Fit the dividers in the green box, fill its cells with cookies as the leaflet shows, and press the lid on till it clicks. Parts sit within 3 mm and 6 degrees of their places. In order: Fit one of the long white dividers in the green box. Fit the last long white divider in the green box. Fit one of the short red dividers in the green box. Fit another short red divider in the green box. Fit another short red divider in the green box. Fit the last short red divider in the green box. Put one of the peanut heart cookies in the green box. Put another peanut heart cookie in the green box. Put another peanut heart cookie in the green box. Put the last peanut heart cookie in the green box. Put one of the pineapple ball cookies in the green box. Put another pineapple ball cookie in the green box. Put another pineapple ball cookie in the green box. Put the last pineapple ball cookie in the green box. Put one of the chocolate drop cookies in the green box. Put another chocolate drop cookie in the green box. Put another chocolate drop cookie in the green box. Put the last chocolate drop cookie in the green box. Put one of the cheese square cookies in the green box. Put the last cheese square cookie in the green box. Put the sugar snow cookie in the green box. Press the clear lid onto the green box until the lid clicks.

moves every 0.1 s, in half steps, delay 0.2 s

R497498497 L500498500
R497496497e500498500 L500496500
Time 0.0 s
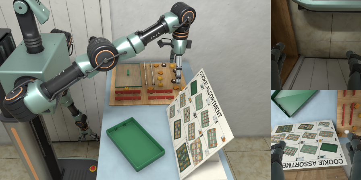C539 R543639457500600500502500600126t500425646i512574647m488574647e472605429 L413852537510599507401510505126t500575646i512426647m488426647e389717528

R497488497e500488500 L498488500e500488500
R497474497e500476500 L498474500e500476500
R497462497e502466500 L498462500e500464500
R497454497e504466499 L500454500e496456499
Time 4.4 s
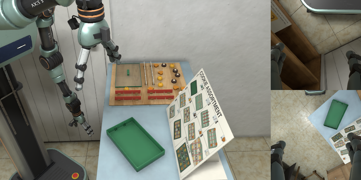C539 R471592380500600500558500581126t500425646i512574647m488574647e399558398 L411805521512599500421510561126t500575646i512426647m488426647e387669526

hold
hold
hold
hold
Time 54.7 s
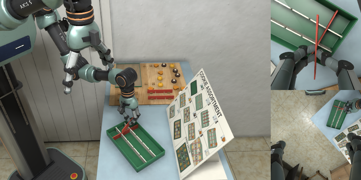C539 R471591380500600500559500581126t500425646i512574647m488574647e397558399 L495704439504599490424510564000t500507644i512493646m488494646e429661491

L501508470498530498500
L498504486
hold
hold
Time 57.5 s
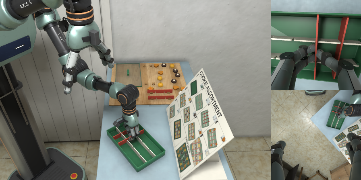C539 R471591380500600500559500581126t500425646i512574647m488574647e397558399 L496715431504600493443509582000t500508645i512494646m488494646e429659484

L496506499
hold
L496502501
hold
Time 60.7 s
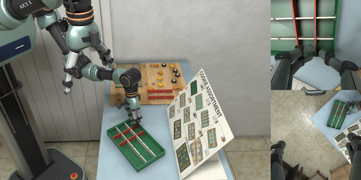C539 R471591380500600500559500581126t500425646i512574647m488574647e397558399 L498705455503600494449507586011t500515645i512486646m488487646e432662506

L509498619502512500500
L509498617504512501500
L511498619504512503500
L509498617502510502500
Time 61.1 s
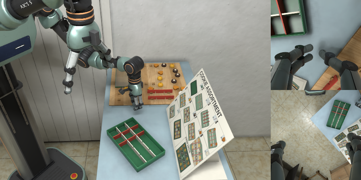C539 R471591380500600500559500581126t500425646i512574647m488574647e397558399 L501706482502600496458504591011t500515645i512486646m488487646e435659530

L509498619502510500500
L509498617502512500500
L509496619504512501500
L509496617504512501500
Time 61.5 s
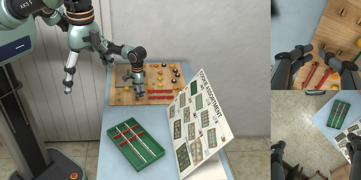C539 R471591380500600500559500581126t500425646i512574647m488574647e397558398 L504706506501600497465503594011t500515645i512486646m488487646e437646553

L509496617502512500500
L509496609502510500500
L506496590502508500500
L504496563502506500500
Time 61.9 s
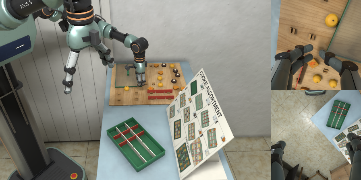C539 R471591380500600500559500581126t500425646i512574647m488574647e397558398 L506706528500600499472501596011t500515645i512486646m488487646e439628569

L500496535
hold
hold
hold
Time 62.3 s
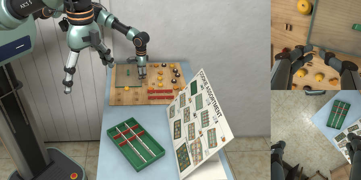C539 R471591380500600500559500581126t500425646i512574647m488574647e397558398 L508706539500600500476500597011t500515645i512486646m488487646e440621572

hold
hold
L494498501
hold
hold
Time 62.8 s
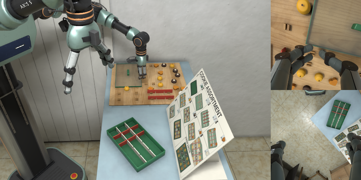C539 R471591380500600500559500581126t500425646i512574647m488574647e397558398 L508706539500600500476500597011t500515645i512486646m488487646e440621572

hold
B501504494
B503515479
B506529461
B509540447
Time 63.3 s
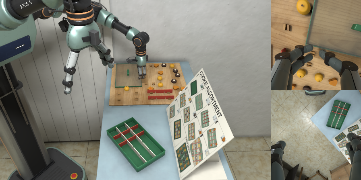C539 R470591379500600500560500580126t500425646i512574647m488574647e397558399 L509705538500600500477500597011t500515645i512486646m488487646e443621571

B510542444
B509539448
B506527463
B503512483
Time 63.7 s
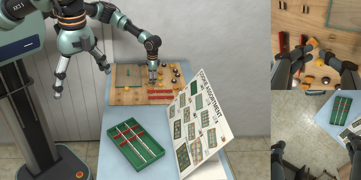C539 R468592373500600500571500570126t500425646i512574647m488574647e398558402 L529706524500600500491500600011t500515645i512486646m488487646e470621566

hold
hold
hold
hold
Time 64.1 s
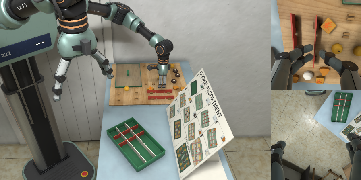C539 R467591369500600500574500567126t500425646i512574647m488574647e398557403 L535706518500600500496500600011t500515645i512486646m488487646e475620565

hold
hold
hold
hold
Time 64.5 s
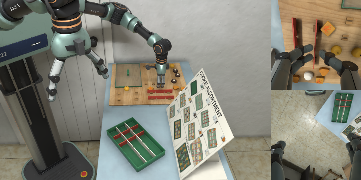C539 R467592370500600500574500567126t500425646i512574647m488574647e398558403 L535706519500600500496500600011t500515645i512486646m488487646e475621564

hold
hold
L500504500
L502512498500502500500
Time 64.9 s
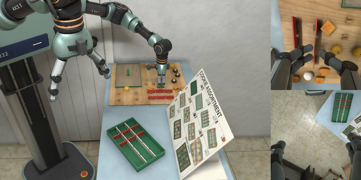C539 R466591370500600500574500567126t500425646i512574647m488574647e398558403 L534705518500600500496500600011t500515645i512486646m488487646e475621565

L502518496
L498522498
L496528498
L496530500
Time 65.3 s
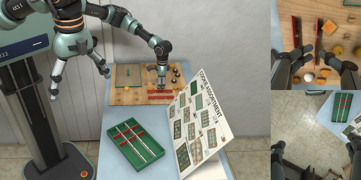C539 R467592370500600500574500567126t500425646i512574647m488574647e398558403 L535709518500600500497500600011t500515645i512486646m488487646e473627562

L496526500
L496518502
hold
L498500500
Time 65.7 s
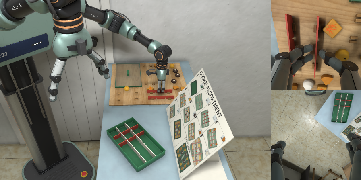C539 R467591370500600500574500567126t500425646i512574647m488574647e398558403 L535715518500600500497500600011t500515645i512486646m488487646e471633559

hold
Lt500496500i500504500m500505500
hold
Lt500496500i500504500
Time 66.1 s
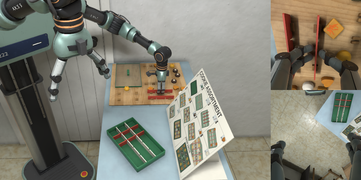C539 R467591370500600500574500567126t500425646i512574647m488574647e398558403 L535716518500600500497500600011t500515645i512486646m488487646e471633559

Lt500496500i500504500m500505500
Lt500496500i500504500m500505500
Lt500496500i500504500
Lt500499500i500501500m500501499
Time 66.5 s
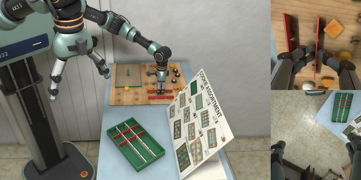C539 R467591370500600500574500567126t500425646i512574647m488574647e398558403 L535716518500600500497500600001t500510645i512491646m488492647e471633559

Lt500491496i500506497m500507496
Lt500483491i500512494m500514493
Lt500478487i500517491m500518491
Li500516492m500518491
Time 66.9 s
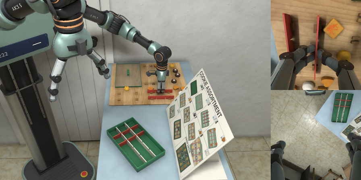C539 R467592370500600500574500567126t500425646i512574647m488574647e398558403 L535716518500600500497500600000t500508645i512493646m488493646e471633559

Li500516492m500518491
hold
hold
hold
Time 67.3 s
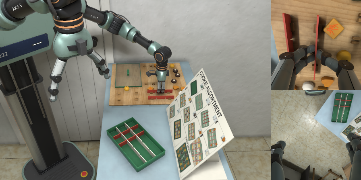C539 R467591370500600500574500567126t500425646i512574647m488574647e398558403 L535716518500600500497500600000t500507644i512493646m488493646e471633559

hold
L498496502
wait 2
L498496500
hold
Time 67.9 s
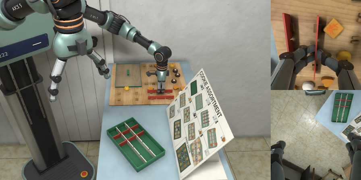C539 R467591370500600500574500567126t500425646i512574647m488574647e398558403 L535716518500600500497500600000t500507644i512493646m488493646e471633559

L498494502
L498476502
L496456498
L491444484498498500500
